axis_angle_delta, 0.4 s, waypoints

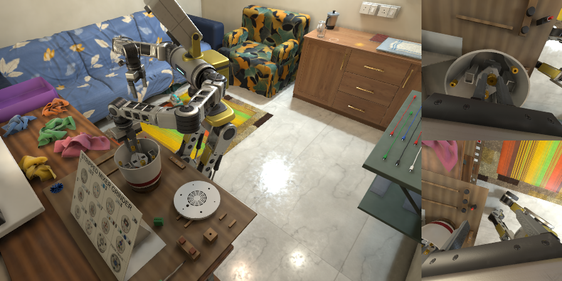R 300 -121 288, 0 0 -100, -71 -70 0, 102. L 459 186 207, 0 1 -100, -98 -22 0, 21. Base. Camera 546 1040 927, -37 -65 -67, -86 52 -3

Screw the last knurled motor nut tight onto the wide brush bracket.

right position: 0.0 0.0 0.0
left position: 0.0 0.0 -0.9; rotation: -0.84 -0.54 -0.01 0.3; gripper: 0.0
base: 0.0 0.0 0.0
